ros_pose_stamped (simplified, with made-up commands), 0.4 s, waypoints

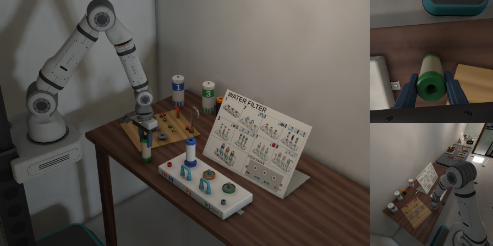R 410 -164 94, -1 0 -100, -10 100 0, 39. Base. Camera -561 -1768 1375, 50 68 -54, 81 -59 0
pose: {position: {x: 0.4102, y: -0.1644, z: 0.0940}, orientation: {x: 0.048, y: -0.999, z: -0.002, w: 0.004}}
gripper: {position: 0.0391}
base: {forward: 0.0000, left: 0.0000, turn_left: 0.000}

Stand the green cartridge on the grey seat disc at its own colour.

pose: {position: {x: 0.4101, y: -0.1655, z: 0.2426}, orientation: {x: 0.048, y: -0.999, z: -0.002, w: 0.004}}
gripper: {position: 0.0001}
